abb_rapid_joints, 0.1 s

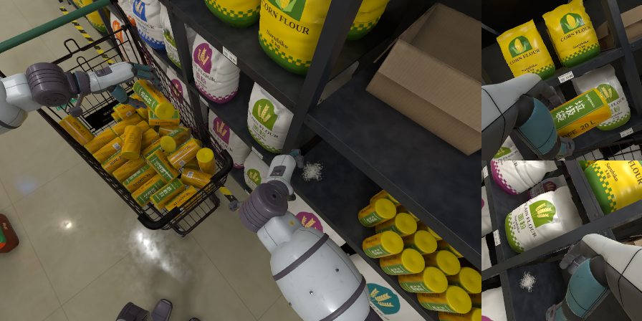R joints 66 55 -68 122 11 -78 44, 684 -251 980, 32 -42 -85, 94 29 21, 80, tips 21 8 153, 30 108 155, 6 108 154. L joints 54 68 -46 114 57 -26 26, 714 263 1065, 37 -35 -86, -81 33 -48, 52, tips 21 -21 153, 30 -94 154, 6 -93 154. Torso joints 528. Base. Camera 349 -226 1675, 42 19 -89, 44 -90 2
T_ROB_R: MoveAbsJ [66.2,55.2,-68.1,122.4,10.7,-77.6,44.0], vmax, fine, tool0;
T_ROB_R: g_MoveTo 80.4;
T_ROB_R: Set_thumb [21.3,7.6,153.4];
T_ROB_R: Set_index [30.0,108.5,154.6];
T_ROB_R: Set_middle [5.6,108.4,154.1];
T_ROB_L: MoveAbsJ [53.7,68.0,-45.9,113.8,57.5,-26.2,26.5], vmax, fine, tool0;
T_ROB_L: g_MoveTo 52.0;
T_ROB_L: Set_thumb [21.5,-21.2,153.1];
T_ROB_L: Set_index [29.6,-93.9,154.0];
T_ROB_L: Set_middle [6.0,-93.4,153.9];
Set_torso [527.7];
Set_base [0.0,0.0,0.0];

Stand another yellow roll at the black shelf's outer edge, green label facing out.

T_ROB_R: MoveAbsJ [67.3,52.2,-65.8,123.3,15.0,-79.9,47.1], vmax, fine, tool0;
T_ROB_R: g_MoveTo 80.8;
T_ROB_R: Set_thumb [21.3,7.7,153.4];
T_ROB_R: Set_index [30.0,108.3,154.6];
T_ROB_R: Set_middle [5.7,108.5,154.2];
T_ROB_L: MoveAbsJ [43.0,63.4,-34.8,118.9,36.0,-29.5,47.2], vmax, fine, tool0;
T_ROB_L: g_MoveTo 37.4;
T_ROB_L: Set_thumb [24.4,-44.2,149.0];
T_ROB_L: Set_index [29.1,-79.6,151.4];
T_ROB_L: Set_middle [5.7,-86.7,152.2];
Set_base [-0.1,0.0,0.0];
